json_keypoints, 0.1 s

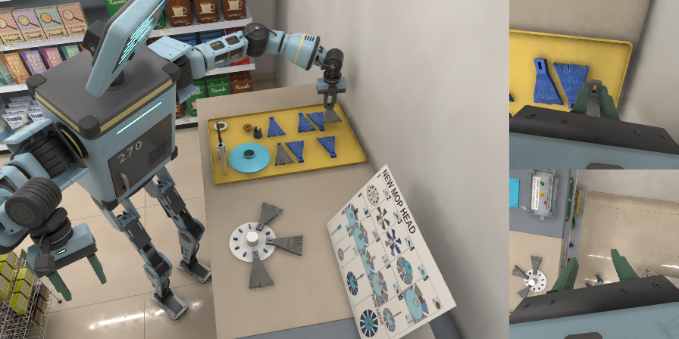R 437 -423 357, 32 -14 -94, -39 -92 0, 60. L 390 713 65, 0 0 -100, 79 61 0, 19. Base. Camera 966 -489 1073, -44 53 -73, 80 60 -5
{"right": {"points": [398.7, -406.7, 469.4, 452.2, -386.2, 356.6, 421.0, -460.1, 356.9]}, "left": {"points": [390.4, 713.4, 185.2, 405.7, 725.5, 65.2, 374.5, 701.4, 65.2]}, "base": [0.0, 0.0, 0.000]}

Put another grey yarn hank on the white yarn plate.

{"right": {"points": [399.2, -406.7, 469.0, 452.6, -386.2, 356.2, 421.4, -460.1, 356.5]}, "left": {"points": [394.5, 661.3, 196.2, 408.4, 668.2, 76.2, 380.0, 654.6, 76.2]}, "base": [-0.1, -0.1, 0.000]}
